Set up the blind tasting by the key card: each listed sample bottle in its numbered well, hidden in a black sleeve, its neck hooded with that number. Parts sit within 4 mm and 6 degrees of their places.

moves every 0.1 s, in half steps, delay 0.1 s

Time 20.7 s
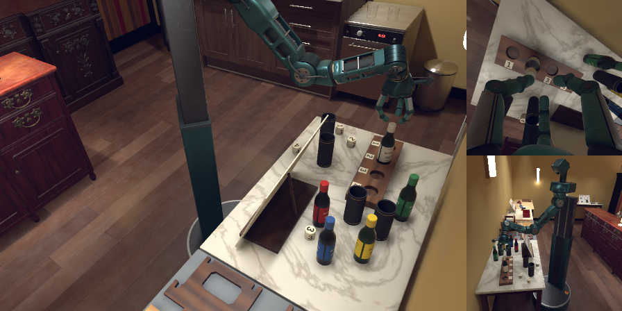C540 R625676497511599491438500421039t500471652i523513652m476514652e551637516

R460482395496530495500
R458488396496530495500t500498500i502501501m498501500
R459494399494528495500
R461498403494526495500t500498500i502501500
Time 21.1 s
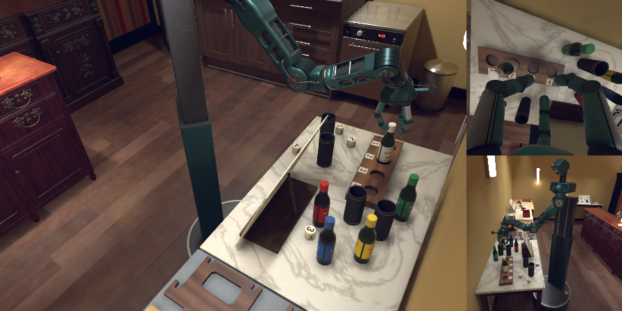C540 R617671476513598487423502436041t500471653i525514652m475514653e546637508

R457504406494526495500t500497500i503502500m497502500
R453512407496526495500
R450518409496526495500
R447520407494528493500
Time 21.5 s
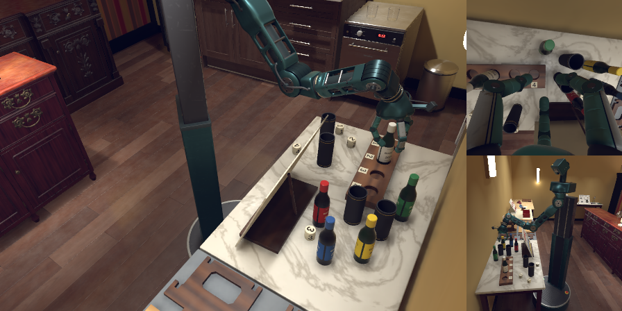C540 R608672455513597482412503452048t500468653i528516653m472516653e540637501

R446522403492528494500
R446524403494530493500
R446522403494530493500
R444522404493530492500
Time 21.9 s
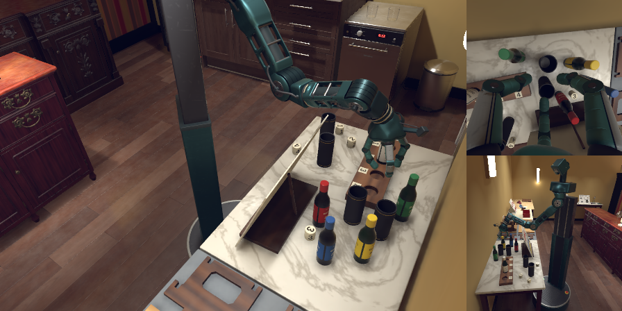C540 R596676435513596476404506471050t500467653i529516653m471517653e534637496

R447524407493528492500
R451526412495526491500
R459524427496524493500
R466520443496520493500
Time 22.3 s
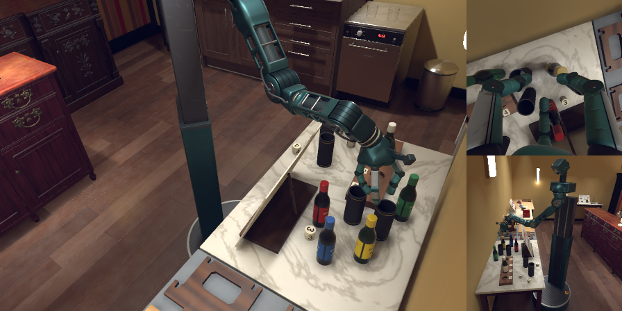C540 R585681415513594470401511491050t500467653i529516653m471517653e529635489

R480514468496512495500
R494508487
R499504496
hold
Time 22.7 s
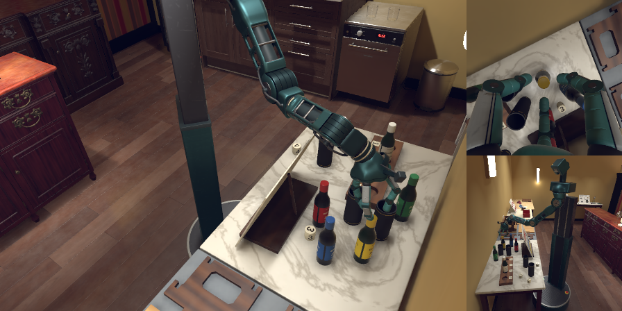C540 R580685407513593467401514500050t500467653i529516653m471517653e527633486

hold
hold
R501512502
R502524501t500504500i497498500m503499500
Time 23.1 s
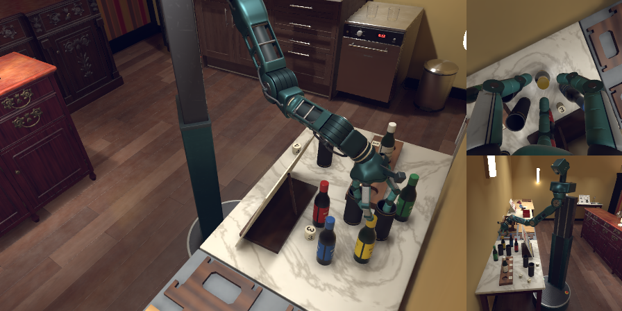C540 R580685407513593466401514500050t500467653i529516653m471517653e527633486

R502534501t500505500i495497500m504497500
R502536499
R500534500t500503499i496498499m503498499
R500526500t500507498i492495497m508495497
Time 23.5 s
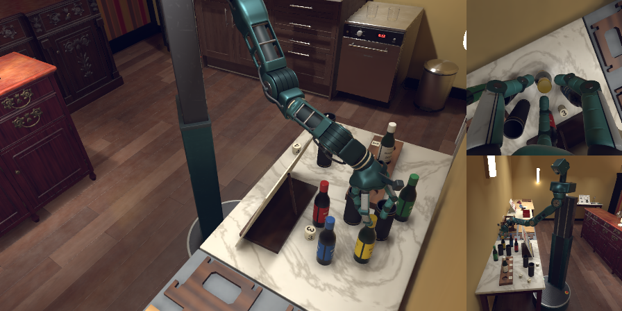C540 R581692407513593467401514500040t500472653i524514653m475515653e527632485

Rt500501500i499500500m501499500
R500504500
Rt500497501
Rt500504500i497498500m503498500
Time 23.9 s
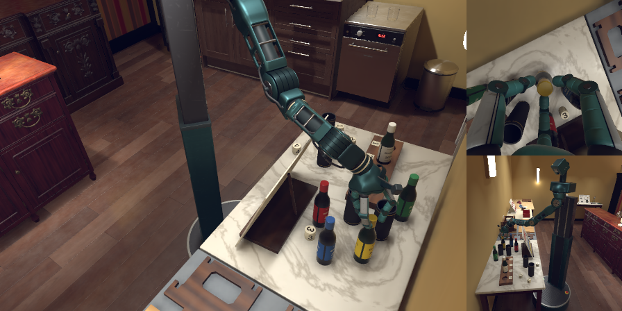C540 R581695407513593467401514500036t500474652i522513652m477513652e527632485

Ri496498500m504498500
Rt500505500
Rt500505500i496498500m504498500
Rt500505500i496498500m504498500
